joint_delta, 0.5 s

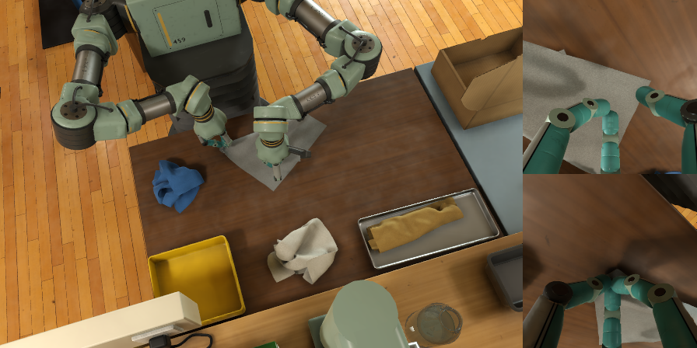R joints 101 17 -110 129 100 -76 40, 354 -8 835, 9 15 -99, -10 99 14, 1, tips 0 -7 145, 5 7 145, -6 7 145. L joints 88 31 -89 105 124 -109 -77, 479 117 856, 0 -1 -100, 99 -11 0, 21, tips 0 39 147, 7 -4 147, -7 -4 147. Torso joints 281. Base. Camera 1003 17 1953, -42 5 -91, 27 96 -7

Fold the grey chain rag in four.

R500500500500500500500499t500511494i496494498m504494498 L465472500468459507469499t500500500i500500500m501500500 B500500500
